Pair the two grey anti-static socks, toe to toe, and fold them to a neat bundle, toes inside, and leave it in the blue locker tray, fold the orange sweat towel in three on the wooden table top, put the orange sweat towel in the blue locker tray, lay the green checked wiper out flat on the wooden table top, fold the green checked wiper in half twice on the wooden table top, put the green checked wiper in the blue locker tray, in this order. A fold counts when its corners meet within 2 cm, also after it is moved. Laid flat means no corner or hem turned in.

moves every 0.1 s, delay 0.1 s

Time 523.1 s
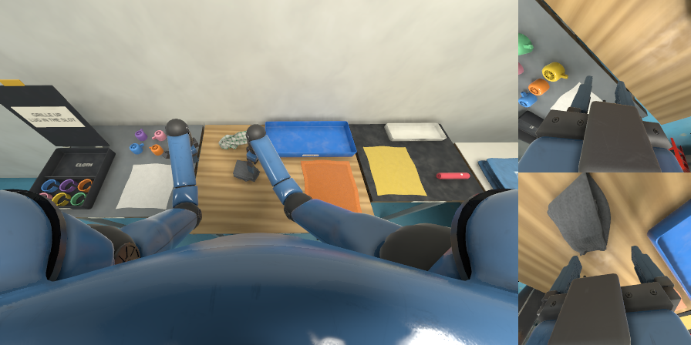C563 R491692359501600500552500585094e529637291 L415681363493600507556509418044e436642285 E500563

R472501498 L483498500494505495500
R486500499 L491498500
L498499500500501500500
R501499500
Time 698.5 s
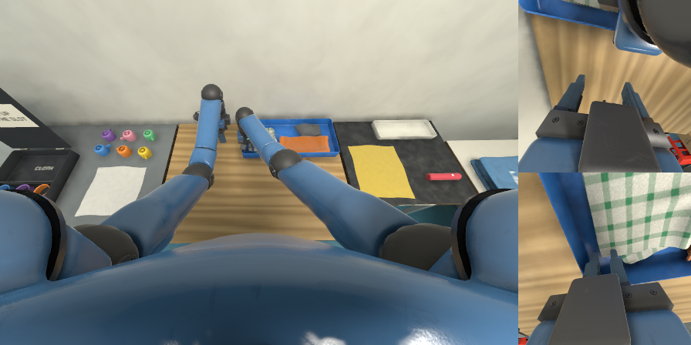C563 R487693382505600499600495504022e519611314 L456669387501600500502500400070e450626309 E500563

R503508500
R505503500
R507503499
R507503499
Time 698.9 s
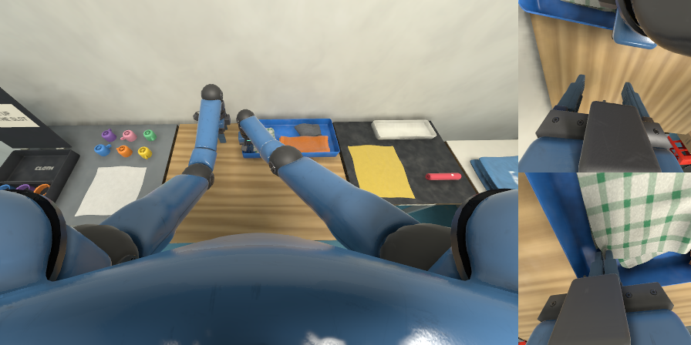C563 R488694383505600500600495504002e520611315 L456669387501600500502500400070e450627309 E500563

R505504499
L500500500
hold
hold
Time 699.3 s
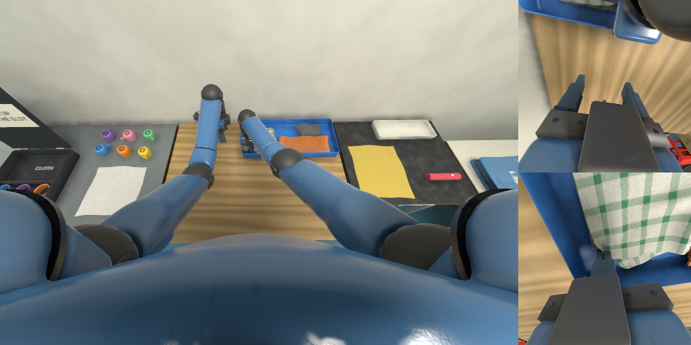C563 R489694383505600500600495504002e521612315 L456669387501600500502500400070e451627309 E500563

hold
R504491501499495502500
R506479504499490503500 L501500501500499500460
R509474508500484503500 L502500501500492500460
R512476510501479502500 L503501501500484500460
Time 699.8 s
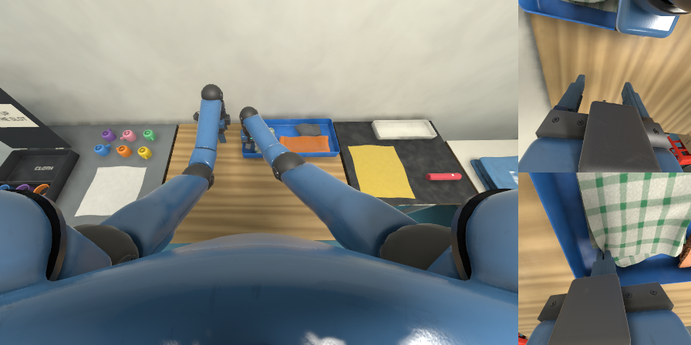C563 R490690384502600500599498512002e523615313 L456669387501600500502500400070e451626309 E500563

R516480512502476500500 L504502501500478500500
R518482514503474499500 L505502501500474501460
R518485515504473499500 L507503501500472501470
R518488515504473500500 L510504502500472500500
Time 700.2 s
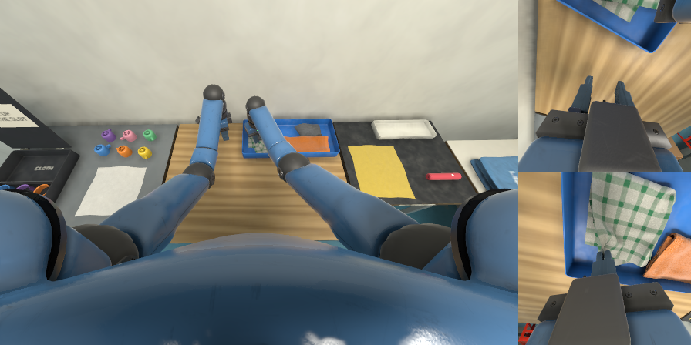C563 R498680390500600504586498550002e528617314 L458670388500600500538500408030e452626309 E500563

R518492515504473502500 L514505502500472500500
R518496516505474504500 L518505501500472500500
R517501515506475505500 L522505501500472500500
R516504515506476506500 L524506501500472500500
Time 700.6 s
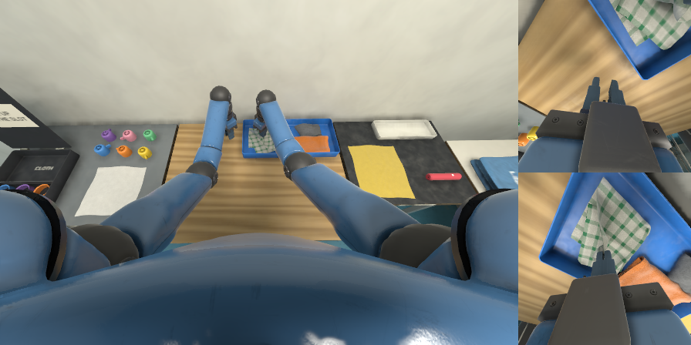C563 R506677397494599510560496580002e534618315 L465673389500600500573500432020e455625310 E500563

R516506514505476506500 L526508501500472500500
R515505513505477506500 L526510500500472499500
R510503509504484504500 L528513500500471496500
R505501505502492502500 L530517501499471494500
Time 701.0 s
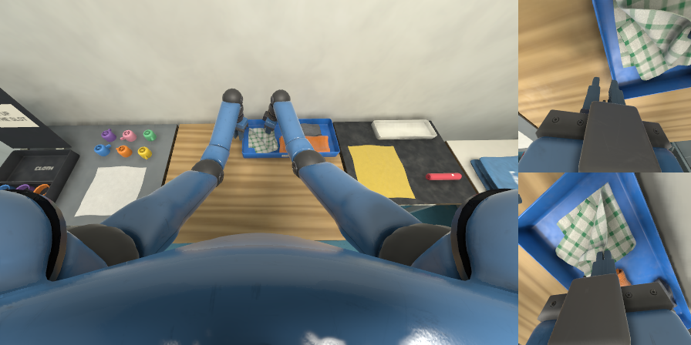C563 R512680403481597513530494595002e540617317 L476677389501600500595499469020e460623311 E500563

R502500502 L526516500499475494500
L519513500500481495500
L510508500500490497500
hold
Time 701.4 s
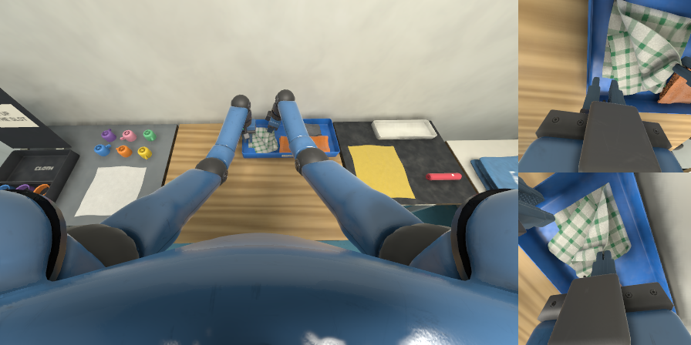C563 R513680404479597513526493596002e540616318 L486683389508600500600492503020e463622312 E500563

hold
hold
L503498498504509499540
L506497497507517499540
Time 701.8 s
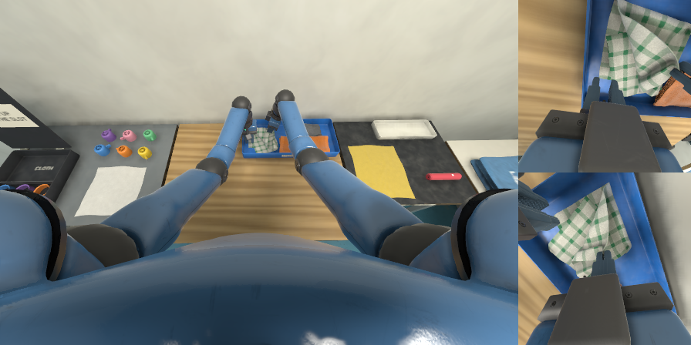C563 R513680404479597513526493596002e540616318 L487683389510600502600490498020e462623310 E500563

L508497496508521500540
L508496496509523500540
L509496496509523500538
L509497496509523499500
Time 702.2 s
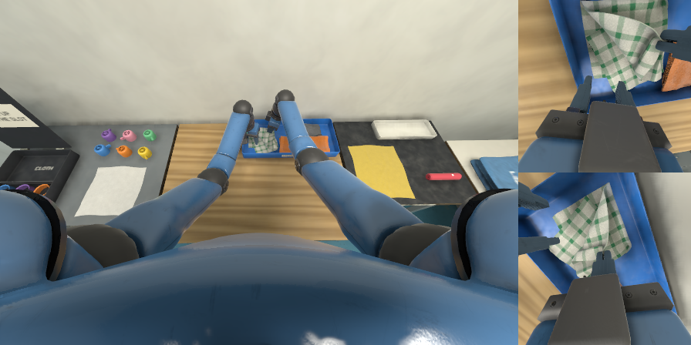C563 R513680404479597513526493596002e540616318 L491682388512599512593493464059e462629304 E500563

L508498497509523499500
L507500497509521499500
L506509497506514500500
L504520498502506500500
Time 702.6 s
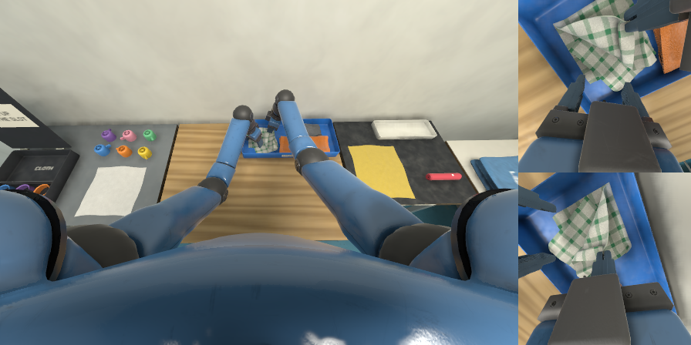C563 R513680404479597513526493596002e540616318 L494683387517597519578498438069e462633299 E500563

L502523499
L500522500
L499518500501500500500
L499513500501500500494
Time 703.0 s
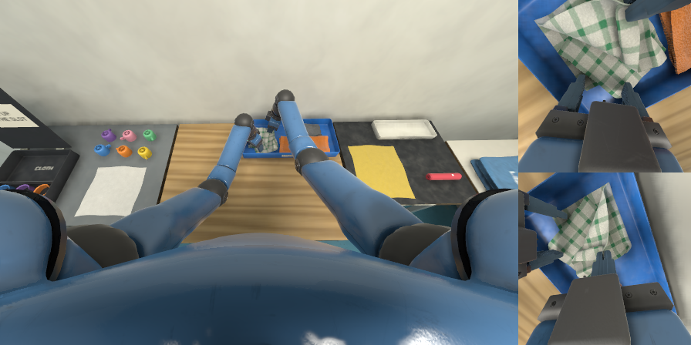C563 R513680404479597513526493596002e540616318 L494692386518597519577498436069e462633298 E500563

L499507500500501500500
L497504500499501500490
L496504501499502500490
L496505502500502500490
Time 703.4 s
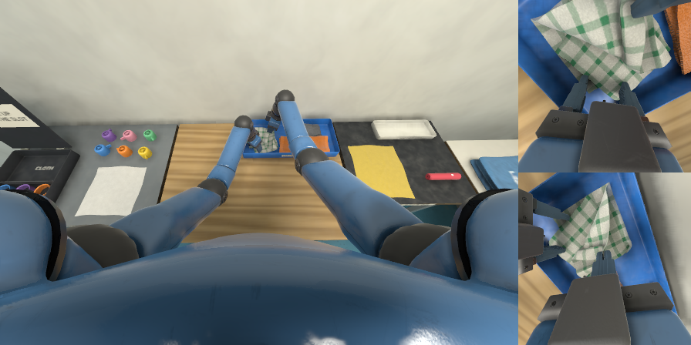C563 R513680404479597513526493596002e540616319 L494693387518596519576498435059e461633299 E500563

L496504502500502500500
L496504501499502500490
L496504501499501500490
L497504501500501500495
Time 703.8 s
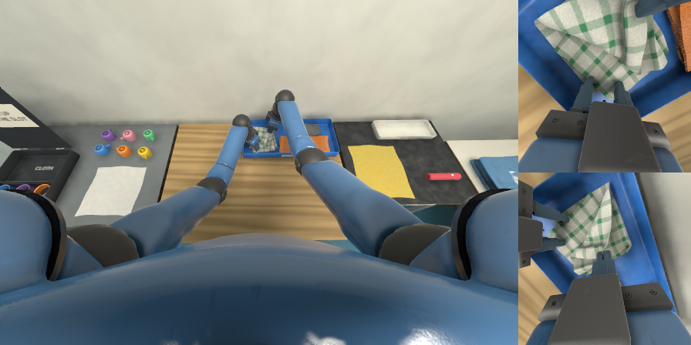C563 R513680404479597513526493596002e540616318 L492693388520596518574498433039e461633300 E500563

L496504502500501501500
L496504502499501501500
hold
L498504500500500500500
